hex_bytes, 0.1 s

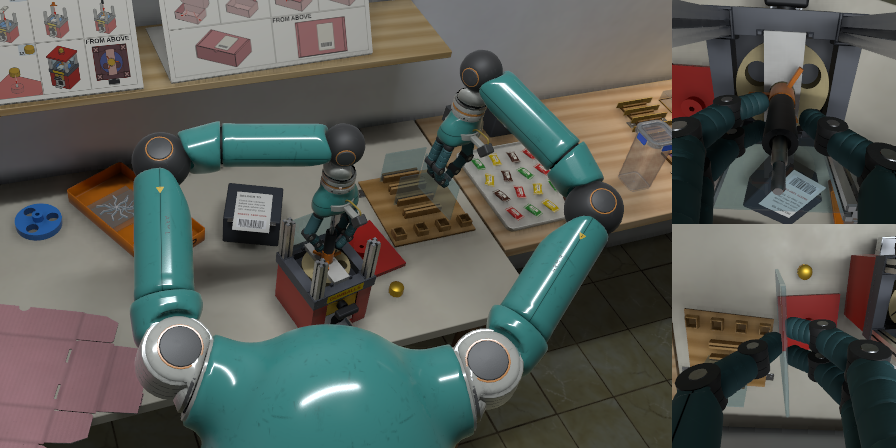R 329 1025 1178, -6 100 -4, -83 -7 -55, 0, tips 0 -8 145, 12 7 146, -12 7 146. L 119 1122 1076, 0 100 0, -84 0 -54, 21, tips 0 20 145, 12 -19 146, -12 -18 147. Base. Camera 1318, 8 70 70, 99 -12 0

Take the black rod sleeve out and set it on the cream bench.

800800800800800800FFF800800800800800800800800800800800800800800800E8680080080080080E800800800800800800800
